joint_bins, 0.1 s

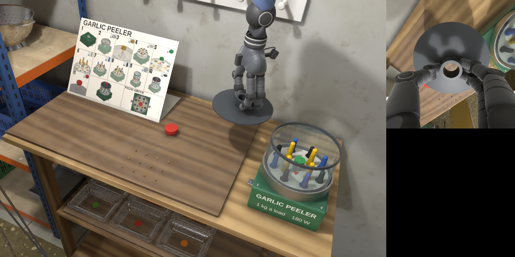R joints 97 33 -120 90 -63 5 -99, 832 -239 213, 1 1 -100, -42 -91 -1, 37, tips 0 -31 176, 15 29 178, -15 29 178. Torso joints 917. Camera 114 -702 752, 57 53 -63, 72 -69 7

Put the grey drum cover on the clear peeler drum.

133 134 128 133 125 129 125 37 128 128 128 128 128 128 128 128 128 128
